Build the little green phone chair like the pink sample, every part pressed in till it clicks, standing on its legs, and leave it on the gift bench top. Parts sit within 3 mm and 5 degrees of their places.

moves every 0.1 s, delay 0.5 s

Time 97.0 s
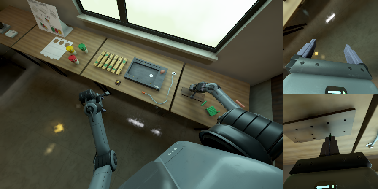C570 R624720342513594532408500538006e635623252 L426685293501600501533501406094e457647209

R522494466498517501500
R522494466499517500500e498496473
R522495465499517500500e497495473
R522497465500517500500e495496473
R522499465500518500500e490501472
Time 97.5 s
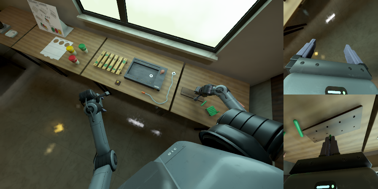C570 R633712329518595526418499558006e637620241 L426685293501600501533501406094e457647209

R522501465500518499500e481509471
R522502465500517499500e481507473
R521502466500517498500e485503477
R523502466500517498500e480506477
R521503466501516498500e478508479
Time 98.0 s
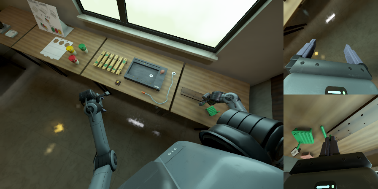C570 R645710310524595518442500581006e635618226 L426685293501600501533501406094e457647209

R517504470501514498500e485503483
R515504477500512498500e492500489
R511504486500508499500
R505503493500504499500
R501502497
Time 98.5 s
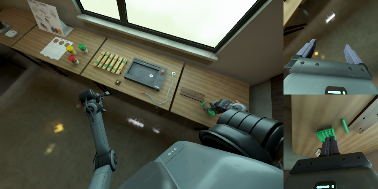C571 R656709291531595509472500596006e623621212 L425683295501600501532501405094e454645211

R500501499500500500500
hold
hold
R500502501
R499505501
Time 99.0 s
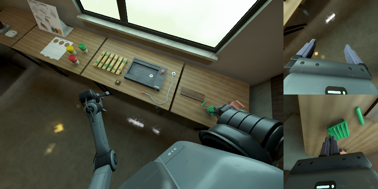C571 R661711281534594504488500599006e618621206 L425683295501600501532501405094e454645211

R499507501
R499508500
R500506500
R500504500
hold
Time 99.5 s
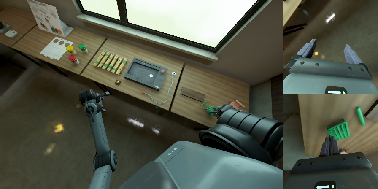C571 R661712282534594504488500599006e618621206 L425683295501600501532501405094e454645211

R500502500
hold
hold
hold
hold
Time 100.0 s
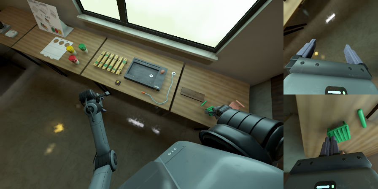C571 R661715281534594504488500599006e618622207 L425683295501600501532501405094e454645211

R499502499
R498505499
R498507498499500501500
R498508497
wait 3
R499504499500500501512
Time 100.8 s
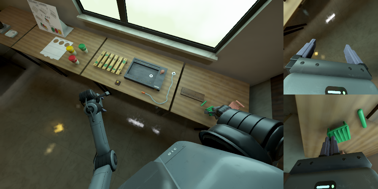C571 R661716281535594504488500599006e618622207 L425684295501600501532501405094e454645211

R500501500500500500500
R500500500
hold
hold
hold
hold
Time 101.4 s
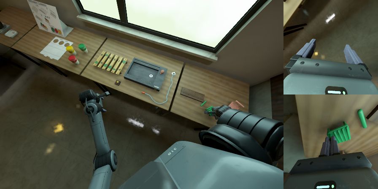C571 R661716281534594504488500599006e618622207 L425684295501600501532501405094e454645211

hold
R500495500
R500489501500499500512
R499485504500497501500
R496485509499495502500e506498504
R492493516498491503500
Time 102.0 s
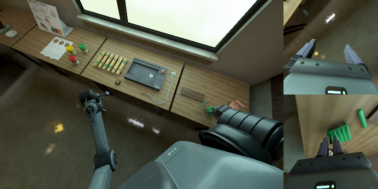C570 R663717281534594504487500599018e621624207 L426685293501600501533501406094e457647209

R490502523497487505500
R487509527497484506500
R487513528498483506500
R486516528498483505500
R486518527498483505500
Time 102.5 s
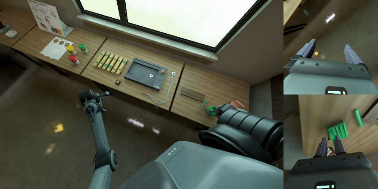C570 R662712283533594505483501598030e621623207 L426685293501600501533501406094e457647209

R488517525499485505500
R491515520500488504500
R494512512500492502500
R496508506500496501500
R499504502
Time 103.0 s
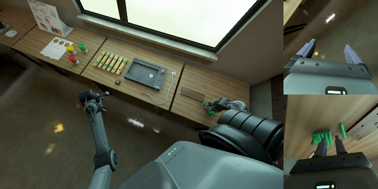C570 R654717299521597509452502588030e628626222 L426685293501600501533501406094e457647209

R500501501500499500500
hold
hold
R500504499
R500509499
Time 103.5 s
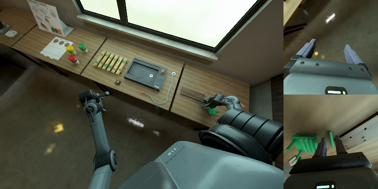C570 R651724306514598511438500579030e629627229 L426685293501600501533501406094e457647209

R500513499500501501500
R500514500500501501470
R500511500500500500500
R500505499
R500502499
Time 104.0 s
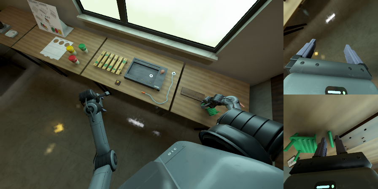C570 R651725306514598511437500578030e629627229 L426685293501600501533501406094e457647209

hold
hold
hold
hold
hold
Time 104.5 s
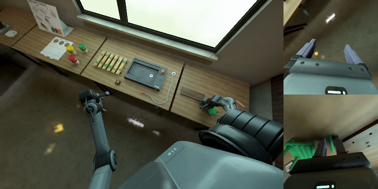C570 R651731306513598511438500578030e628629231 L426685293501600501533501406094e457647209

R500495500
R499490499
R496486495e503494491
R490484489e501493484
R481489480e495495476
R474496473500501500500e490497470
